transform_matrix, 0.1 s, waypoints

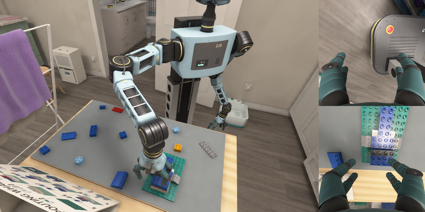R 519 -444 922, 1 0 -100, 59 80 0, 70, tips 19 -43 131, 19 44 131, -19 42 131, -19 -42 131. L 59 268 469, 0 -18 -98, 0 -98 18, 112, tips 19 66 131, 19 -66 131, -19 -66 131, -19 66 131. Base. Camera 828 -550 1499, -73 29 -62, 35 94 3
right matrix: -0.805 0.593 0.010 0.519 0.593 0.805 -0.002 -0.444 -0.009 0.004 -1.000 0.922; gripper: 0.070; thumb: 0.019 -0.043 0.131; index: 0.019 0.044 0.131; middle: -0.019 0.042 0.131; ring: -0.019 -0.042 0.131
left matrix: 1.000 0.003 -0.003 0.059 0.002 -0.984 -0.176 0.268 -0.003 0.176 -0.984 0.469; gripper: 0.112; thumb: 0.019 0.066 0.131; index: 0.019 -0.066 0.131; middle: -0.019 -0.066 0.131; ring: -0.019 0.066 0.131
base: 0.000 0.000 0.000

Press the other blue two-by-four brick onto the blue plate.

right matrix: -1.000 -0.009 0.001 0.397 -0.009 1.000 0.001 -0.502 -0.001 0.001 -1.000 0.926
left matrix: 1.000 0.002 -0.002 0.059 0.002 -0.984 -0.176 0.268 -0.003 0.176 -0.984 0.469
